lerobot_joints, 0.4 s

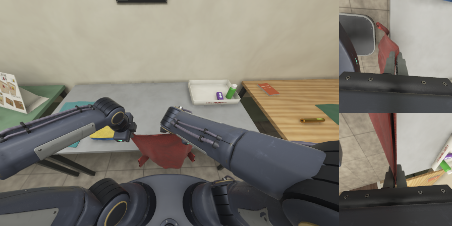R joints -96 26 -57 121 -27 67 -38, 315 -118 231, 25 -47 -85, 97 7 24, 3. L joints -28 -8 -5 127 -27 61 125, 314 182 233, 20 0 -98, 98 0 20, 3. Torso joints 499. Base. Head 0 50. Camera 48 1 708, 64 0 -77, 0 -100 0
{"right_j1.pos": -96.3, "right_j2.pos": 26.2, "right_j3.pos": -56.6, "right_j4.pos": 120.7, "right_j5.pos": -27.4, "right_j6.pos": 67.2, "right_j7.pos": -38.3, "right_grip.pos": 3, "left_j1.pos": -28.2, "left_j2.pos": -7.8, "left_j3.pos": -4.7, "left_j4.pos": 127.1, "left_j5.pos": -27.5, "left_j6.pos": 60.6, "left_j7.pos": 125.0, "left_grip.pos": 3, "t1.pos": 499.0, "forward.pos": 0.0, "left.pos": 0.0, "turn_left.pos": 0.0, "pan.pos": 0.1, "tilt.pos": 50.0}

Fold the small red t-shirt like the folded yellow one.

{"right_j1.pos": -85.1, "right_j2.pos": 36.4, "right_j3.pos": -52.4, "right_j4.pos": 121.5, "right_j5.pos": -25.2, "right_j6.pos": 53.4, "right_j7.pos": -39.9, "right_grip.pos": 5, "left_j1.pos": -24.6, "left_j2.pos": 2.8, "left_j3.pos": -8.6, "left_j4.pos": 128.7, "left_j5.pos": -31.1, "left_j6.pos": 46.5, "left_j7.pos": 125.1, "left_grip.pos": 5, "t1.pos": 499.2, "forward.pos": 0.1, "left.pos": 0.0, "turn_left.pos": 0.0, "pan.pos": 0.1, "tilt.pos": 49.8}
